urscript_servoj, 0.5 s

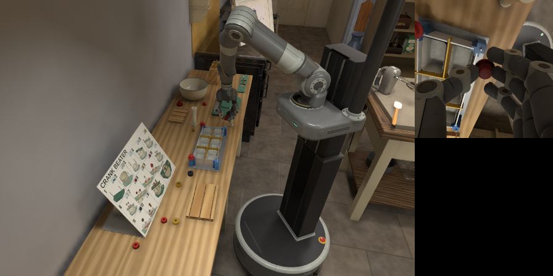R joints 10 51 -51 126 54 45 74, 287 -341 151, -5 0 -100, -96 26 5, 17, tips 0 -19 175, 30 12 177, 0 21 179, -30 12 176. Torso joints 930. Base. Camera 847 911 1036, -27 -75 -61, -94 33 1
servoj([0.1825, 0.8859, -0.8824, 2.2008, 0.9380, 0.7901, 1.2949])
rq_move(227)
set_thumb([0.000, -0.019, 0.175])
set_index([0.030, 0.012, 0.177])
set_middle([0.000, 0.021, 0.179])
set_ring([-0.030, 0.012, 0.176])
set_torso([0.930])
set_base([0.000, 0.000, 0.0000])

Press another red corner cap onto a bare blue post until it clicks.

servoj([0.2458, 0.9720, -0.7689, 2.1777, 1.1008, 0.7190, 1.2177])
rq_move(252)
set_thumb([0.000, -0.013, 0.173])
set_middle([0.000, 0.009, 0.175])
